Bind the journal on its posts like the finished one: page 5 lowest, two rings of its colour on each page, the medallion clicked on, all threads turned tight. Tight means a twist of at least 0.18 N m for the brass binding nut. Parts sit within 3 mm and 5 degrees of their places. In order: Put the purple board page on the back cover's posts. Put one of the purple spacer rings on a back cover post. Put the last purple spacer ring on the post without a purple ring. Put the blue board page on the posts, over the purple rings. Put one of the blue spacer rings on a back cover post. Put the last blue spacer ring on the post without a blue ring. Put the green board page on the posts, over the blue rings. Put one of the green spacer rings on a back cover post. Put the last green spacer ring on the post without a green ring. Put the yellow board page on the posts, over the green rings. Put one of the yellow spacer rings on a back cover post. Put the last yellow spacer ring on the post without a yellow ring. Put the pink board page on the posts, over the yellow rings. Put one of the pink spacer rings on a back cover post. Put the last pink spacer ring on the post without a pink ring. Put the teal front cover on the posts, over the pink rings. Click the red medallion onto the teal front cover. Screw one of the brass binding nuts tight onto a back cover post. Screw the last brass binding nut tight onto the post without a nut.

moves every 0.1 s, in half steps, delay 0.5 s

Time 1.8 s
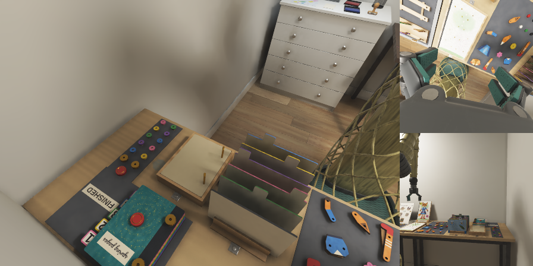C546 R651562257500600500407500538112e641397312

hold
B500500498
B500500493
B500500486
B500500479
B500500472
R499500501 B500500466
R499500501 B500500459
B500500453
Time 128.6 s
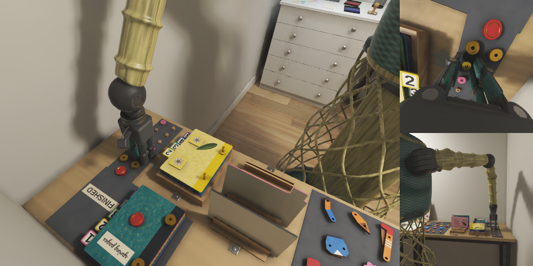C546 R454636355500600500415500552026e499475397

hold
hold
hold
R501472499
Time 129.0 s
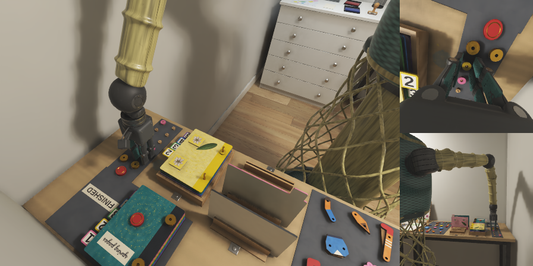C546 R454636355500600500415500552015e499474397

R507446496
R531430483
R558432470
R573438457
R581450451
R587464451
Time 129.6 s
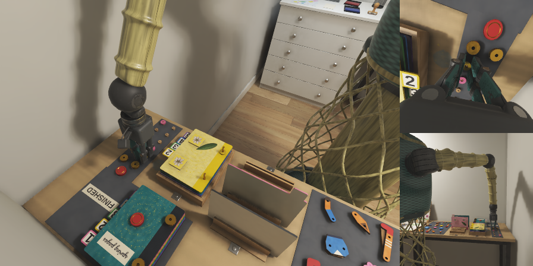C546 R454632355500600500415500552015e500469397

R588472449
R590474448
R588474449
R583476452
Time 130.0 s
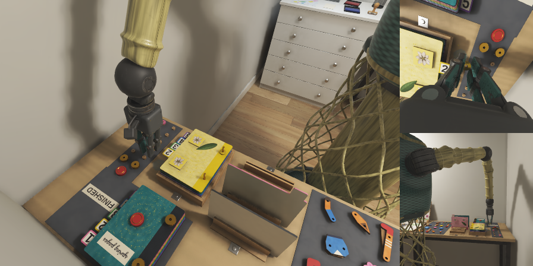C546 R467618348499600500415499552015e507453389

R576478457
R556484465
R537490480
R517494491
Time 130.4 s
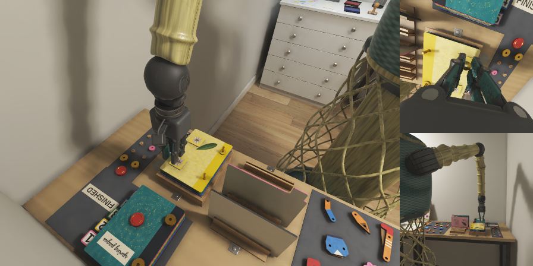C546 R486612337499600500415499552015e517444375

R506498497
hold
hold
hold
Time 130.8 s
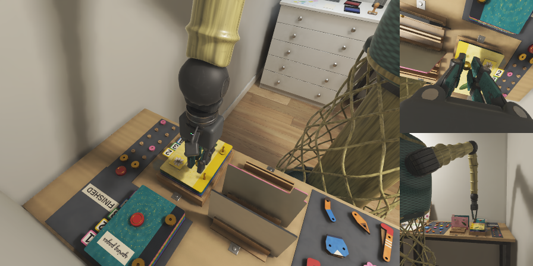C546 R500608329499600500415499552015e525439366

hold
hold
hold
hold
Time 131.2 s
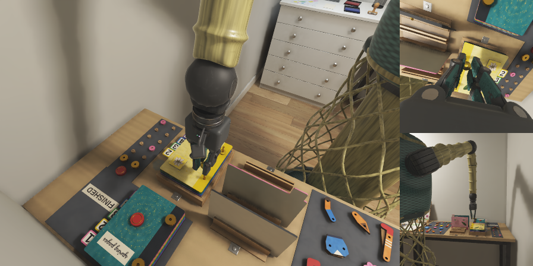C546 R502608328500600500415500552015e525438366

R500500500
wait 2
R501520501
R504540501
R504542499
R501530499
R500522500
R501518501
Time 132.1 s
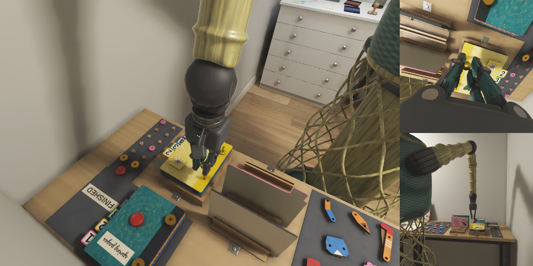C546 R501608328500600500415500552015e525440365

R501512501
R500504500
hold
hold
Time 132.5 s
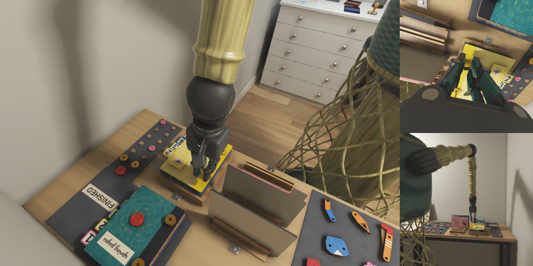C546 R502616328500600500415500552015e523446362

R500510500
R500524500
R500526500
R500518500
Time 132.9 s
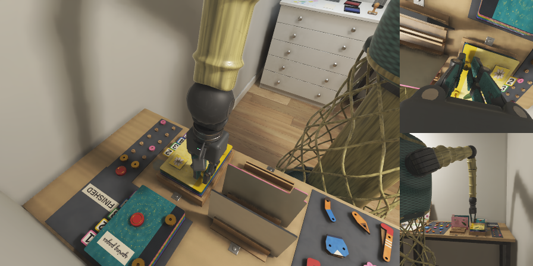C546 R502618328500600500415500552015e523447362

R501508499
R501502499500500500510
hold
hold
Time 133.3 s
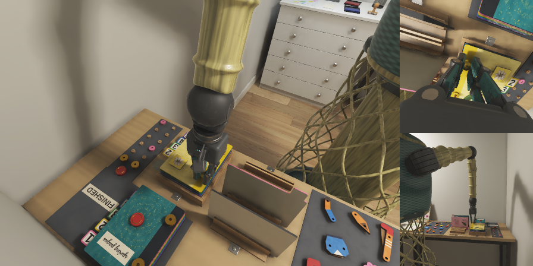C546 R502622328500600500415500552015e522450361

hold
hold
hold
R500470500
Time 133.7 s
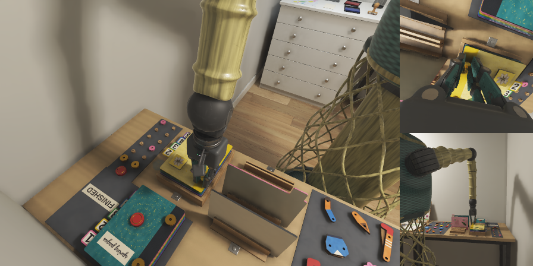C546 R502623328500600500415500552025e522451360

R503438500500498500510
R507410496501490501500e519424529
R516398496504482501500e527416529
R518396493507476501500
R522408488508470500500
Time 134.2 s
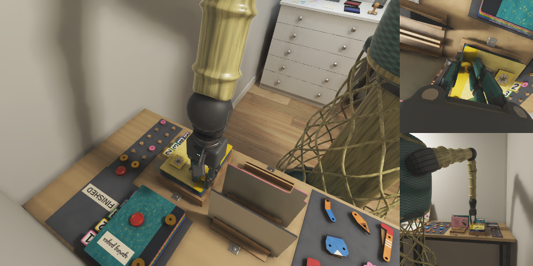C546 R502623328500600500415500552025e523450361

R525436488508466500500
R525462488510464501500
R528480488510462501500
R528486488510462501500
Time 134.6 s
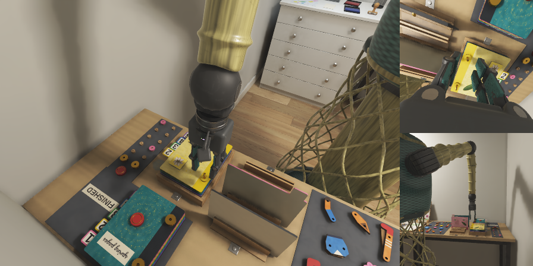C546 R504603328499600502410498544035e529432366

R528488488510462501500
R528488488509462503500
R528488488509464503500
R528488488510464501500
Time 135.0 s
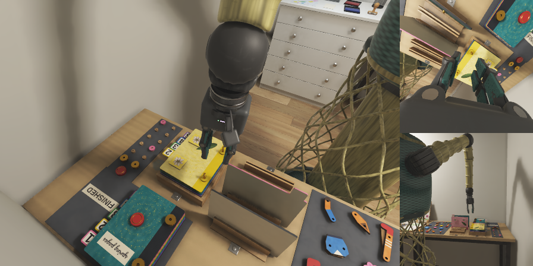C546 R509591325496600508402495520035e536424365

R528488488510462501500
R528488488509462503500e524490487
R527488490509464503500e507494501
R528488488510464501500e499496507
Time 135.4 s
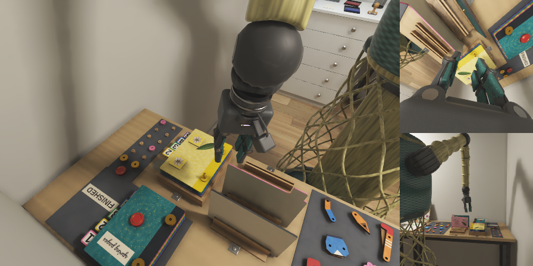C546 R515588323492599513401493491035e542421360

R527488490508462500500e490498510
R525488488508462500500e496496507
R527488487509464503500e500498503
R530488487509464503500e493502507
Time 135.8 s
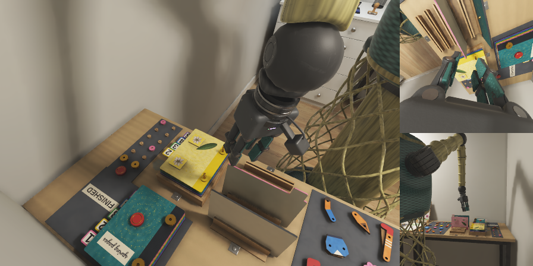C546 R521586320486598517407493463035e546420358

R528488488510462501500e497498503
R527490490510464501500e493502504
R524490490507470501500e483506512
R518492493504476501500e489504509
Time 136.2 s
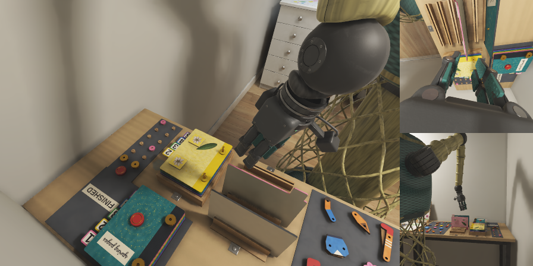C546 R527583318480596518421495438035e546419359

R508496497503486500500
hold
hold
hold
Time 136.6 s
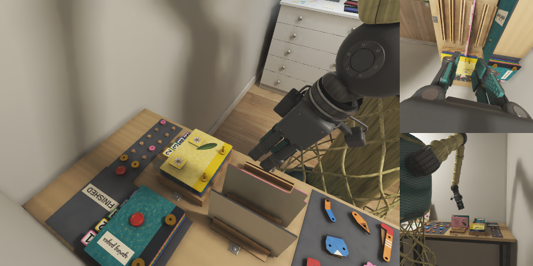C546 R533580315473594519441499419035e544419360

hold
R506528497500500500484e493524485
R511558494e471556478
R513576493501500501500e459574476
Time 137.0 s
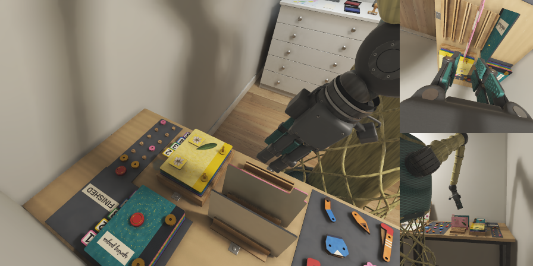C546 R535580315471594518448500415035e543419361

R508576494e450580485
R507572498e464572482
R503564500e480558478
R503554500e476552490
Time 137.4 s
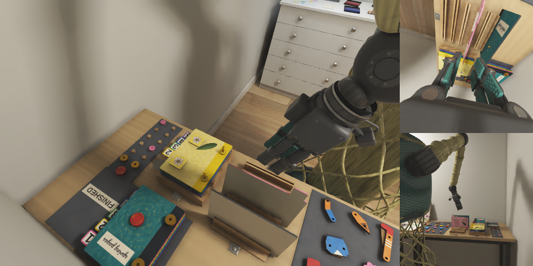C546 R536586314471594518448500415019e541425358

R501542499e465552508
R499524501e473534510
Re490510504
R503498500
